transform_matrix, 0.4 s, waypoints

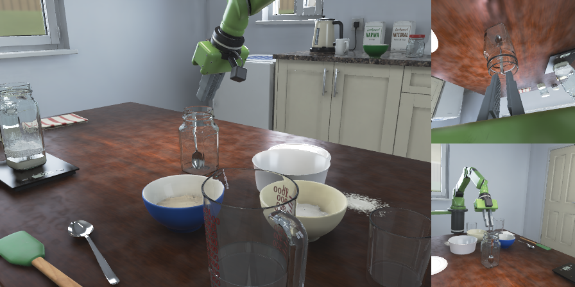R 677 -77 179, 52 -6 -85, 11 99 0, 13. Camera 94 515 336, 65 -70 -30, -74 -68 -2
matrix: -0.849 0.110 0.517 0.677 0.094 0.994 -0.057 -0.077 -0.520 0.001 -0.854 0.179; gripper: 0.013

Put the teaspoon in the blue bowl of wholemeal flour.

matrix: -0.798 0.307 0.518 0.697 0.258 0.952 -0.166 -0.080 -0.544 0.002 -0.839 0.146
